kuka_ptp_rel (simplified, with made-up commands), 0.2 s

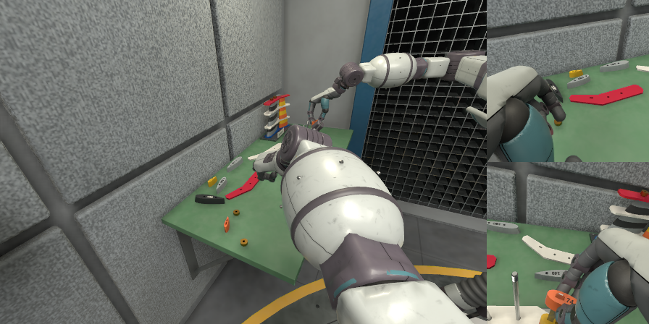R joints 119 103 -94 119 70 -58 63, 561 -582 1039, 11 27 -96, 82 -56 -7, 10, tips 22 41 153, 33 73 155, 8 71 154. L joints 103 42 -81 117 59 -56 75, 676 -49 1026, -12 -43 -89, -97 25 0, 35, tips 23 -20 140, 24 -96 141, 8 -55 92. Torso joints 457. Base. Camera 587 525 1422, 28 -83 -49, -96 -28 -8

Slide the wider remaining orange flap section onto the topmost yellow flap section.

R: PTP_REL {A1 -2.01, A2 -0.13, A3 -1.53, A4 -0.07, A5 -2.24, A6 3.17, A7 1.55}
R: GRIP(0.2)
L: PTP_REL {A1 0.24, A2 0.04, A3 0.13, A4 0.10, A5 0.14, A6 -0.14, A7 0.00}
SET_torso({t1 -1.6})
